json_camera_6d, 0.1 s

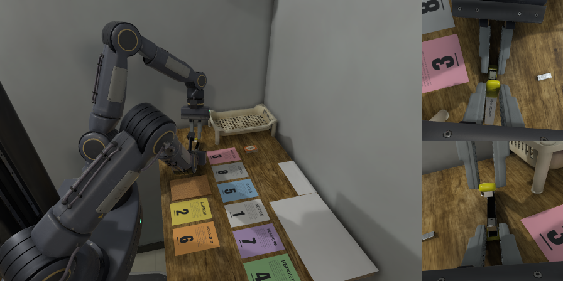R -65 52 1052, 10 -12 99, 99 4 -10, 16. L -62 -19 1048, -1 96 29, -99 -4 11, 17. Base. Camera 1572, -3 -82 -57
{"right": {"position": [-0.065, 0.052, 1.052], "rotation": [0.027, -0.992, -0.120, 0.994, 0.039, -0.099], "gripper": 0.016}, "left": {"position": [-0.062, -0.019, 1.048], "rotation": [-0.118, 0.286, -0.951, -0.993, -0.043, 0.110], "gripper": 0.017}, "base": [0.000, 0.000, 0.000]}

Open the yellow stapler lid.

{"right": {"position": [-0.065, 0.052, 1.051], "rotation": [0.027, -0.993, -0.118, 0.994, 0.038, -0.099], "gripper": 0.012}, "left": {"position": [-0.061, -0.042, 1.057], "rotation": [-0.119, 0.359, -0.926, -0.993, -0.042, 0.111], "gripper": 0.014}, "base": [0.000, 0.000, 0.000]}
